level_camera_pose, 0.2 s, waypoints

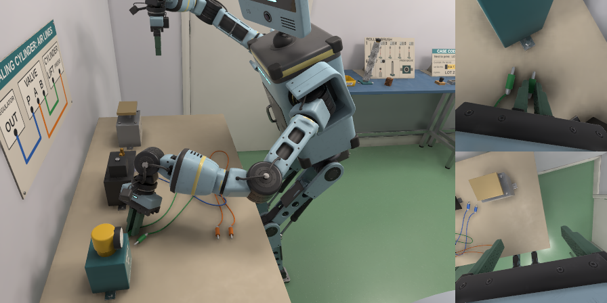R -252 375 1271, 0 100 1, -17 -1 98, 110. L -228 700 622, -24 91 -35, -84 -1 54, 11. Base. Camera 715, 3 56 83, 100 -6 0
R437594568500600501483499598110 L443675405476591465416499554011 B500500500

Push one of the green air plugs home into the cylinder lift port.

L443672406476591465416499554000
